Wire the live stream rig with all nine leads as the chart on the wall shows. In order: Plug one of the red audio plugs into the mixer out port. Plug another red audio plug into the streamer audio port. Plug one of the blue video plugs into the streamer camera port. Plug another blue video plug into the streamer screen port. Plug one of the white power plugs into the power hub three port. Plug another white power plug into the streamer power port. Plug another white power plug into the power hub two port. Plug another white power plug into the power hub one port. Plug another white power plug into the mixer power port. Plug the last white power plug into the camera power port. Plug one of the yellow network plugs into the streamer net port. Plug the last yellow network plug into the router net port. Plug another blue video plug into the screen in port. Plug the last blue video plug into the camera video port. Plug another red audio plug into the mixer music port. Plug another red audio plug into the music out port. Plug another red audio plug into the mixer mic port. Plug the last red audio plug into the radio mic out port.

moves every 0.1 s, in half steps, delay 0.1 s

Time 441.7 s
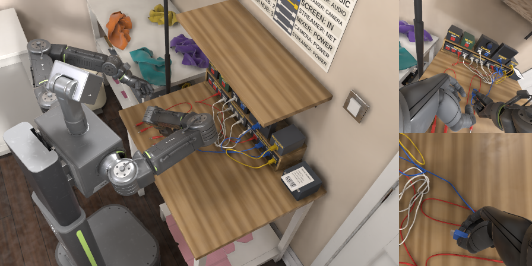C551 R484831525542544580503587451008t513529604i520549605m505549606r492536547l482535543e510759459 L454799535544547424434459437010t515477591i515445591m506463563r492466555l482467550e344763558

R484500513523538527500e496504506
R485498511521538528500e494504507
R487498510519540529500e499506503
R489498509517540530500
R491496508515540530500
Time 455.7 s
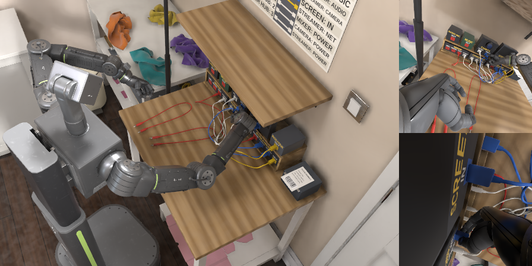C551 R555818540498505600495600495007t512529604i519548605m507548605r491536547l482535543e510801440 L454799535544547424434459437010t515477591i515445591m506463563r492466555l482467550e344763558

R495496498t505514495i499494498
Rt504513496m498492496
Rt504511497i499495498
hold
Rt504511497m499493497
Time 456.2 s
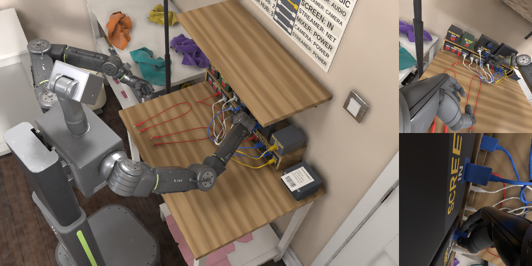C551 R555818540498505600495600495008t513529604i519549605m505549605r491536547l482535543e510802439 L454799535544547424434459437010t515477591i515445591m506463563r492466555l482467550e344763558

Rt504510497
Rt503510497i499495499
Rt502508498i500497499m500495498
Rt501503499i500499499m500498499
Rt500499500i500500499m500501500
Rt500499500i500501500m500501500
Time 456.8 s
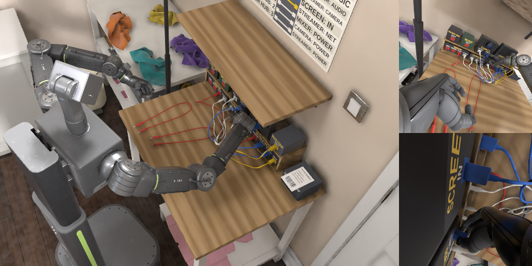C551 R555818540498505600495600495010t513527605i520550605m505550606r491536547l482535543e510802439 L454799535544547424434459437010t515477591i515445591m506463563r492466555l482467550e344763558

Rt500498500i500502500m500502500
Rt500497500i500503500m500502500
Rt500496500i499503500m500503500
Rt500498500m500503500r500500501l500500501
Ri500502500r500499503l500499503
Rr501497504l501497504
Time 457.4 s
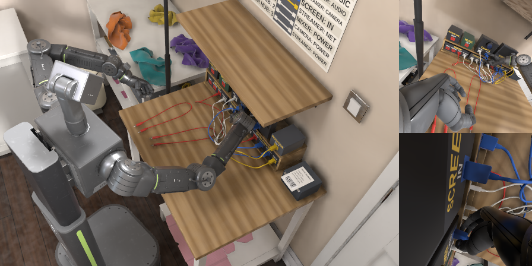C551 R555818540498505600495600495018t513524605i519554605m505554606r491536548l481535544e509802439 L454799535544547424434459437010t515477591i515445591m506463563r492466555l482467550e344763558

R498500496t499500500r500499503l500499503
R499500492
R497498484r500500502l500500501
R492494466l501500501
R483488451l501500501
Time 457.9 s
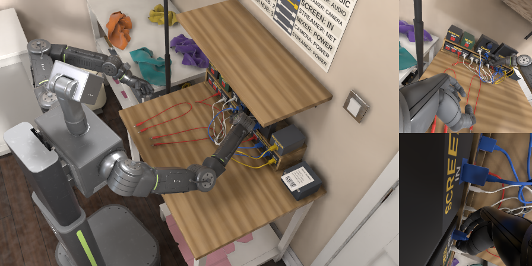C551 R554818538498505600495600495018t512524605i520555605m505554606r492534552l482533547e510803437 L454799535544547423434459437010t515477591i515445591m506463563r492466555l482467550e344763558

R466482436r500500502l501500501e505526426
R447480427l500500501
R430482428r500500502l500500501
R419488435l500500501
R428492449l500500501
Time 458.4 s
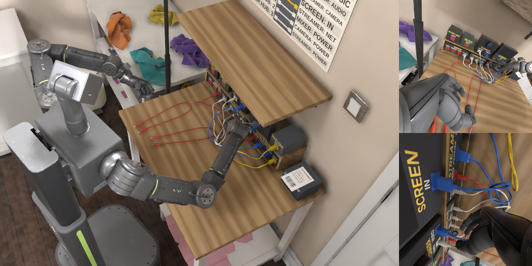C551 R545815525499505600495600495018t512524605i520555605m505554606r492534555l482533549e509809421 L454799535544547424434459437010t515477591i515445591m506463563r492466555l482467550e344763558

R443496464r500500501
R464498478
Rl501500501
hold
hold
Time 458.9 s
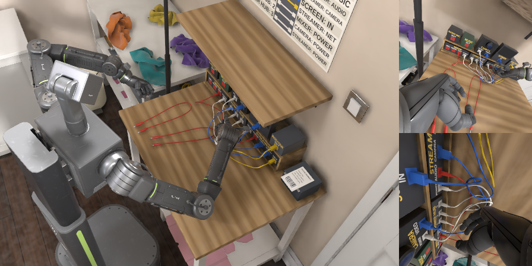C551 R538814521498505600495600495018t512524605i520555605m505554606r492534556l482533550e508812415 L454799535544547424434459437010t515477591i515445591m506463563r492466555l482467550e344763558

R497498497
hold
hold
R495496493498492496500
R489494490496484491500
R479490481492472482500
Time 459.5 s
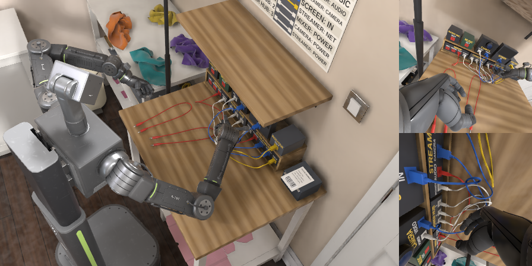C551 R537814520495506600497600494018t512524605i520555605m505554606r492534556l482533550e508811414 L454799535544547424434459437010t515477591i515445591m506463563r492466555l482467550e344763558

R468486472488458472500e526464475
R459480466486448463500e542440462
R455478461485442456500e550420454
R450478456486438454500e545422454
R450478454490438452500e537426455
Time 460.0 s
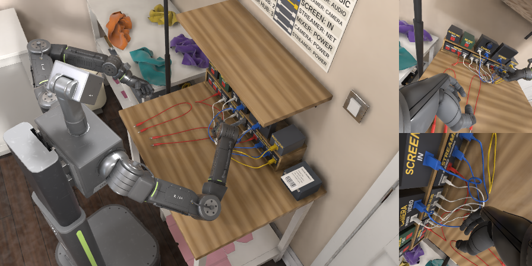C551 R529811514467519592524596489018t512524605i520555605m505554606r492534556l482533550e515801407 L454799535544547424434459437010t515477591i515445591m506463563r492466555l482467550e344763558

R448478455495438452500e527438458
R446476456500438450500e517450460
R441476456504438450500
R439476455511438450500
R439476455515438450500
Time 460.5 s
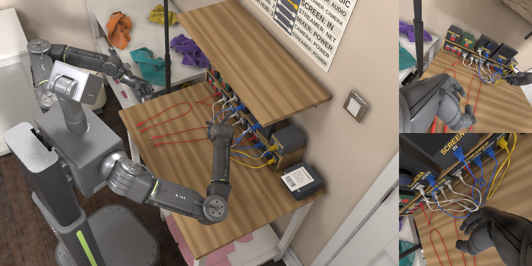C551 R517807505442535573556582505018t512524605i520555605m505554606r492534556l482533550e519791399 L454799535544547423434459437010t515477591i515445591m506463563r492466555l482467550e344763558

R437476455521440452500
R436476454526440454500
R434478453529442457500e486492443
R434478454533444460500
R439480455533448466500
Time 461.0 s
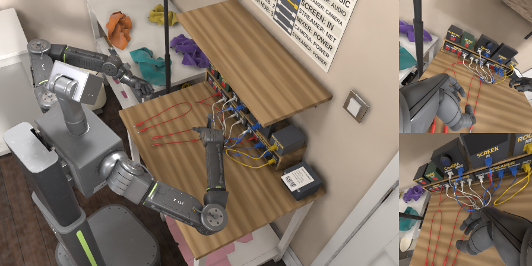C551 R505803496429545554570558543018t512524605i520555605m505554606r492534556l482533550e517789388 L454799535544547423434459437010t515477591i515445591m506463563r492466555l482467550e344763558

R449482463530458474500
R462486473522470482500
R478492484515482489500
hold
hold
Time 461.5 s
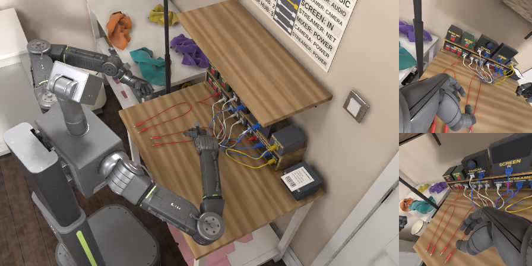C551 R497801491425547546565541564018t512524605i520555605m505554606r492534556l482533550e515786381 L454799535544547424434459437010t515477591i515445591m506463563r492466555l482467550e344763558

hold
hold
hold
B500500497
R497498499 B500500487
B500500472
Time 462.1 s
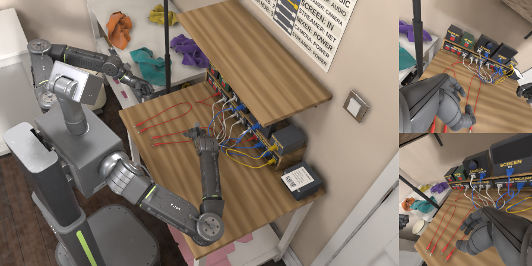C551 R498801489426547547566541563018t512524605i520555605m505554606r492534556l482533550e514786379 L455799534543547423433459438010t515477591i515445591m506463563r492466555l482467550e346763559

B501500457
B501500445
B501500436
B501500430
B501500426
